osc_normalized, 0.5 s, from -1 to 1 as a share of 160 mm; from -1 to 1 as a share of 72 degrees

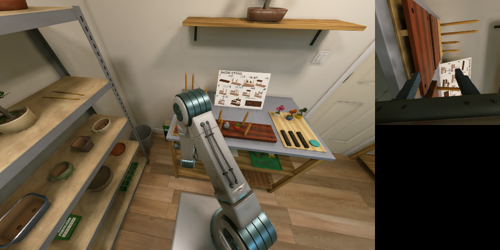R 526 204 88, 98 0 -18, 18 0 98, 68. Base. Camera 3 163 721, 68 10 -73, 15 -99 0

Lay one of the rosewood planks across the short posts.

[0.220, 0.178, -0.171, 0.000, 0.000, 0.000, -0.23, 0.000, 0.000, 0.000]
